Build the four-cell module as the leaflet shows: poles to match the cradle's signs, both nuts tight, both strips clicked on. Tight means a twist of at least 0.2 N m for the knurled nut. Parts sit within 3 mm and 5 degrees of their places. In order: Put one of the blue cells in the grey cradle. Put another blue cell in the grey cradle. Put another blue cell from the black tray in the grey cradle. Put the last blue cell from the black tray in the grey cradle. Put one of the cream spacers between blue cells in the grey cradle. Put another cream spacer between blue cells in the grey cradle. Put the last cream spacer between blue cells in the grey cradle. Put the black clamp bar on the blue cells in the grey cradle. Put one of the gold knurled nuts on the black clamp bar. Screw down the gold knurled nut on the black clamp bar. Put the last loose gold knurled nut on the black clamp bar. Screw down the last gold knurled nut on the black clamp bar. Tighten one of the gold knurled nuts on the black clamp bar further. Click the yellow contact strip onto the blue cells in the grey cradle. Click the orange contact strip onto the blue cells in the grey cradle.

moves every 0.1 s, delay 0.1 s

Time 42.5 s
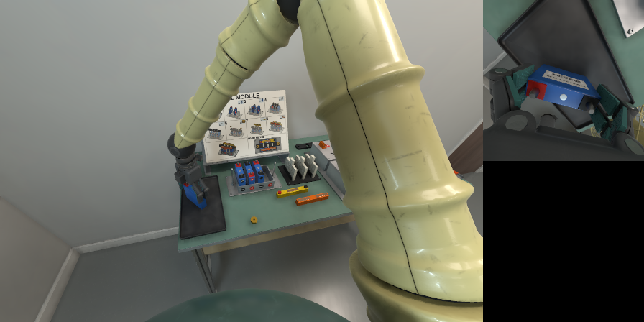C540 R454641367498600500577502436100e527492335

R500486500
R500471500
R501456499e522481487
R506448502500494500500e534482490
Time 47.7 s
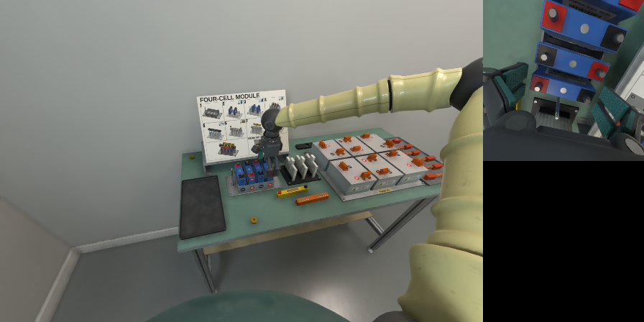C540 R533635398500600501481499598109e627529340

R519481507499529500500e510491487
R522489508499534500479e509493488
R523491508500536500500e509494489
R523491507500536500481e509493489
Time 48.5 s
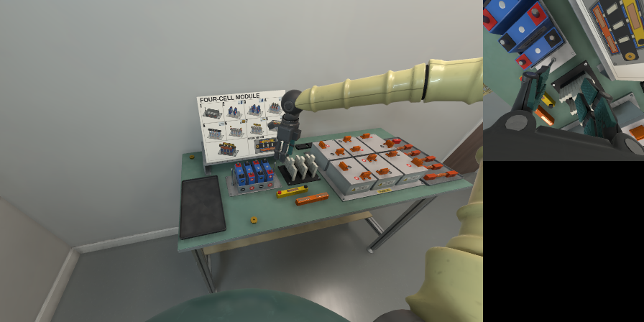C540 R551622405500600500570500572048e635523329

R522496508500535500500e506495491
R518503507500529500500e504497495
R511512504500518500500e501501500
R504513502500508499500e500503502
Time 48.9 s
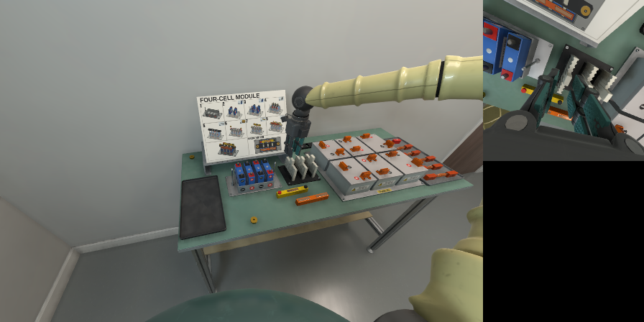C540 R561621408500600500596501529026e638521326

R501506500500503499500e499501501
R500500499
hold
R499499500
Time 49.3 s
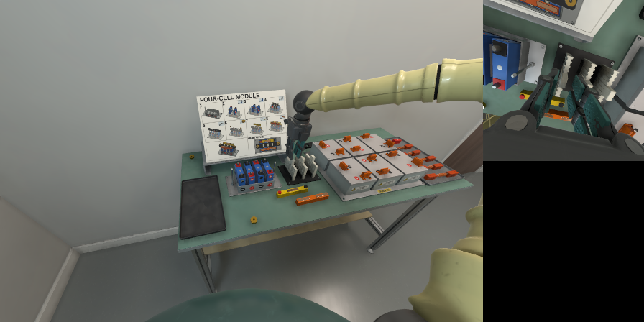C540 R562625408500600500598500521026e638522326

R499505500
R500514498501500501500
R500519497
R500518498501500501500
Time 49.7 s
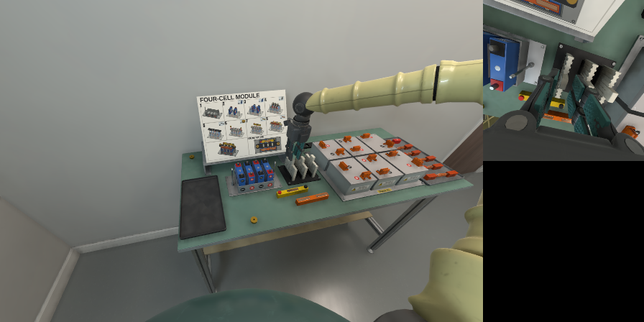C540 R562627408500600500598500521026e638523327

R499513499
hold
hold
R500499500
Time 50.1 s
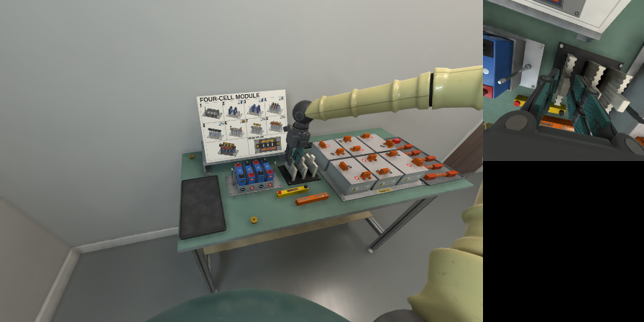C540 R562633407499600501598501521026e638524328

hold
hold
R500499499500500500474
hold
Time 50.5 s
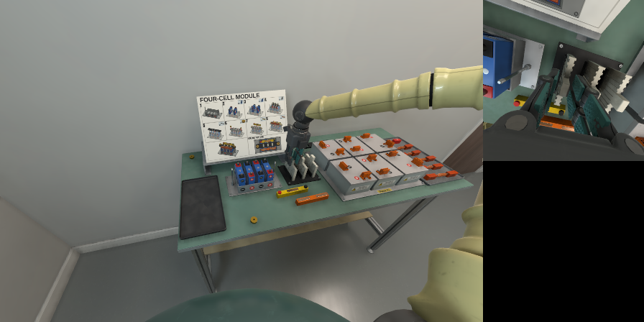C540 R562633407499600501598501521026e638524328

hold
R499500500
R499498500
R499491500e502500498
R499480500e504497495
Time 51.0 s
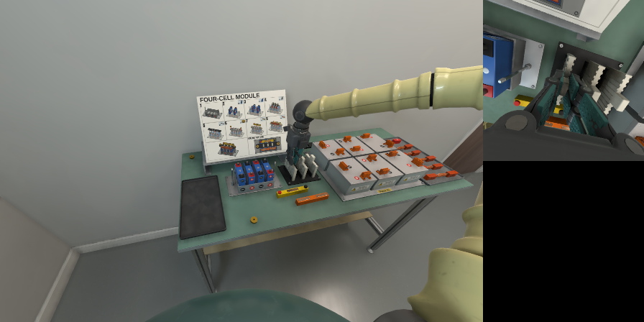C540 R562633407499600501598501521012e638524328

R500467500e503491491
R499457499e502486488
R494450498e499483488
R487448496e494480491
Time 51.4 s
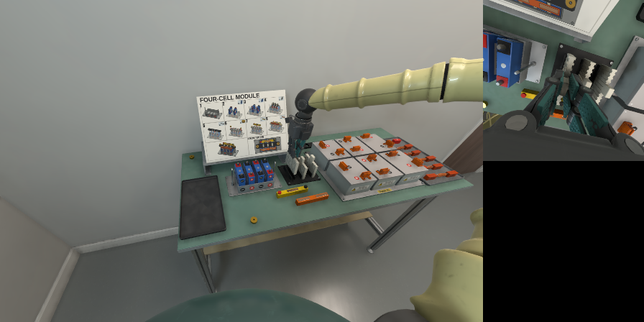C540 R562620407498600501598501521012e640521324

R472458491499500499500e485478498
R458470487e476478506
R449487485e470481512
R446499484e468484515
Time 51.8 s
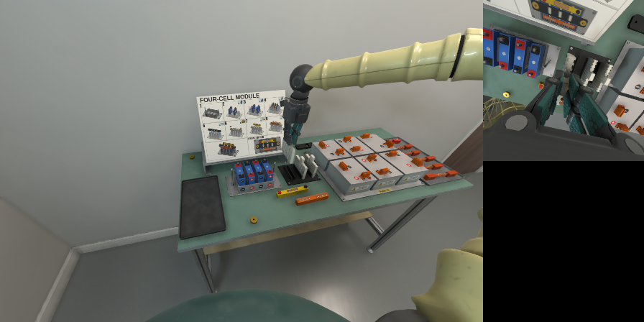C540 R551602404499600501598501521012e634512322

R452509485499501500500e469490517
R460514487e473495517
R475518492500500500500e483500513
R489516497
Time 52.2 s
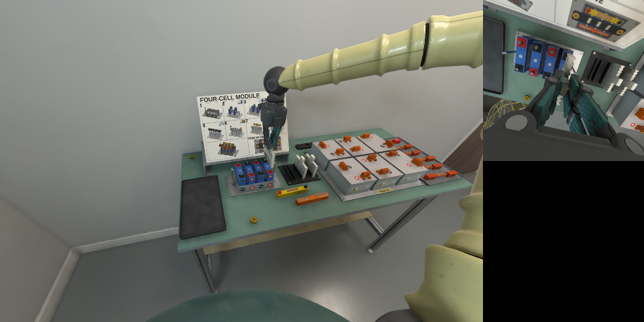C540 R530604398500600500598500521012e620506329

R497510499
hold
hold
hold
